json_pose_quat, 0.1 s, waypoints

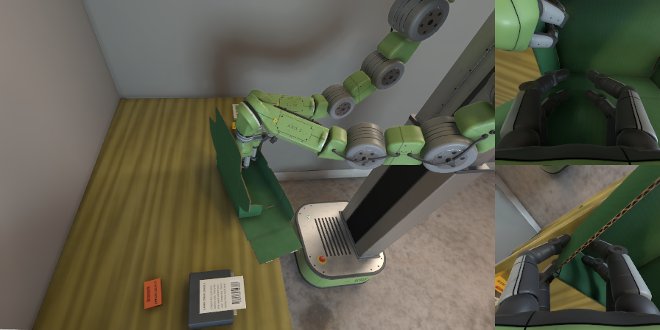R 536 -136 814, 0 1 -100, 48 88 0, 2, tips 20 -16 143, 18 1 139, -18 13 144, -18 -14 143. L 616 -40 898, 15 -19 -97, -19 96 -22, 24, tips 18 20 147, 18 -20 147, -18 -20 146, -18 20 147. Base. Camera 679 528 1546, -13 -64 -76, -99 12 7
{"right": {"position": [0.536, -0.136, 0.814], "rotation": [0.002, -0.248, -0.969, -0.003], "gripper": 0.002, "thumb": [0.020, -0.016, 0.143], "index": [0.018, 0.001, 0.139], "middle": [-0.018, 0.013, 0.144], "ring": [-0.018, -0.014, 0.143]}, "left": {"position": [0.616, -0.040, 0.898], "rotation": [0.067, -0.105, 0.987, -0.102], "gripper": 0.024, "thumb": [0.018, 0.020, 0.147], "index": [0.018, -0.020, 0.147], "middle": [-0.018, -0.020, 0.146], "ring": [-0.018, 0.020, 0.147]}, "base": [0.000, 0.000, 0.000]}

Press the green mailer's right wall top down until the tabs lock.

{"right": {"position": [0.535, -0.137, 0.810], "rotation": [-0.001, -0.248, -0.969, -0.005], "gripper": 0.000, "thumb": [0.018, 0.006, 0.132], "index": [0.018, -0.022, 0.123], "middle": [-0.018, -0.021, 0.121], "ring": [-0.018, 0.019, 0.123]}, "left": {"position": [0.635, -0.094, 0.884], "rotation": [0.037, -0.097, 0.987, -0.123], "thumb": [0.018, 0.021, 0.147], "middle": [-0.018, -0.021, 0.146], "ring": [-0.018, 0.021, 0.147]}}
